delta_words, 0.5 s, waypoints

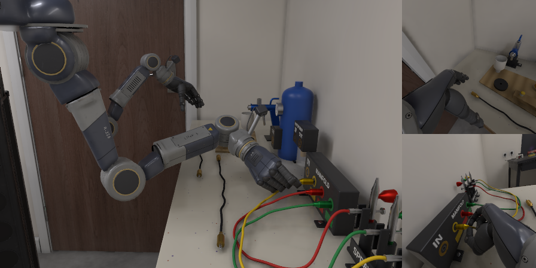R 233 332 673, 80 58 -15, -9 -14 -99, 0, tips 16 41 105, 18 58 108, 7 45 62, -10 43 56, -22 42 51. L -36 261 1238, 37 88 -30, -62 0 -79, 96, tips 15 12 123, 21 -106 124, 4 -106 125, -13 -107 122, -28 -104 102. Base. Camera 1179, 0 29 96, 100 0 0

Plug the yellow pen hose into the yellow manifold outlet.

R right 10 up 2 away 4 ccw 1t506527475i508467472m500499501r500500500l501498501 L right 2 down 1 near 1 tipaway 0 B500500500
